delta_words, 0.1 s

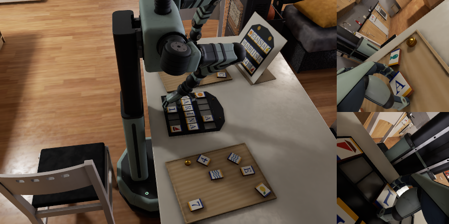R 24 1149 1104, -3 100 3, -99 -3 -15, 51, tips 13 7 105, 20 70 105, 5 71 105, -8 36 47. L 76 1147 1477, -1 100 0, 76 1 65, 54, tips 13 -6 105, 19 -72 105, 5 -73 105, -8 -34 55. Base. Camera 1170, 0 73 69, 100 0 0

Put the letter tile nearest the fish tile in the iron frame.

R left 1 down 1 tipnear 2 tipright 1 close 15t500505500i500497500m500497500r500500500 L right 0 tipaway 0 close 2t499497500i500502500m500501500r500500500 B500500500
